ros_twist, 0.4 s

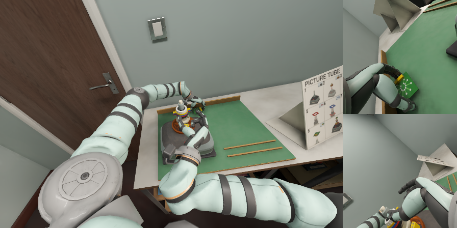R 391 238 1038, 51 85 12, 86 -51 0, 32, tips 13 9 104, 13 70 105, 5 37 63. L 671 391 794, 0 1 -100, -80 59 1, 65, tips 12 0 105, 20 -78 106, 5 -78 105. Base. Head 44 32. Camera 176 65 1292, 48 58 -65, 67 -72 -15

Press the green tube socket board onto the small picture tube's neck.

right_twist: {linear: {x: 0.000, y: 0.000, z: 0.000}, angular: {x: 0.00, y: 0.00, z: 0.00}}
right_gripper: {position: 0.032}
right_thumb: {thumb_x: 0.000, thumb_y: 0.000, thumb_z: 0.000}
right_index: {index_x: 0.000, index_y: 0.000, index_z: 0.000}
right_middle: {middle_x: 0.000, middle_y: 0.000, middle_z: 0.000}
left_twist: {linear: {x: 0.000, y: 0.000, z: -0.001}, angular: {x: 0.00, y: 0.00, z: 0.00}}
left_gripper: {position: 0.045}
left_thumb: {thumb_x: 0.001, thumb_y: -0.029, thumb_z: 0.000}
left_index: {index_x: 0.000, index_y: 0.027, index_z: 0.000}
left_middle: {middle_x: 0.000, middle_y: 0.031, middle_z: 0.000}
cmd_vel: {linear: {x: 0.000, y: 0.000}, angular: {z: 0.000}}
head: {pan: 0.00, tilt: 0.00}
